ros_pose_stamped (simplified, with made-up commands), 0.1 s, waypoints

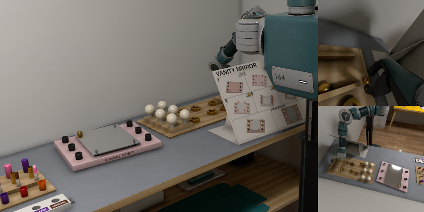R -313 -576 42, 0 0 -100, -74 67 0, 32, tips 15 23 124, 24 70 125, 7 71 125, -9 40 66, -22 39 60. Base. Camera 1013 718 677, -53 -79 -32, -82 57 -7
pose: {position: {x: -0.3130, y: -0.5759, z: 0.0417}, orientation: {x: -0.403, y: 0.915, z: 0.001, w: 0.003}}
gripper: {position: 0.0324}
thumb: {thumb_x: 0.0146, thumb_y: 0.0229, thumb_z: 0.1240}
index: {index_x: 0.0236, index_y: 0.0701, index_z: 0.1254}
middle: {middle_x: 0.0068, middle_y: 0.0706, middle_z: 0.1252}
ring: {ring_x: -0.0094, ring_y: 0.0404, ring_z: 0.0655}
little: {little_x: -0.0215, little_y: 0.0393, little_z: 0.0597}
base: {forward: 0.0000, left: 0.0000, turn_left: 0.000}

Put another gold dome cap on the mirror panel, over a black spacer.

pose: {position: {x: -0.3131, y: -0.5756, z: 0.0230}, orientation: {x: -0.404, y: 0.915, z: 0.001, w: 0.003}}
gripper: {position: 0.0330}
thumb: {thumb_x: 0.0147, thumb_y: 0.0222, thumb_z: 0.1241}
middle: {middle_x: 0.0068, middle_y: 0.0710, middle_z: 0.1252}
ring: {ring_x: -0.0094, ring_y: 0.0404, ring_z: 0.0651}
little: {little_x: -0.0214, little_y: 0.0393, little_z: 0.0598}
base: {forward: 0.0002, left: -0.0004, turn_left: 0.000}
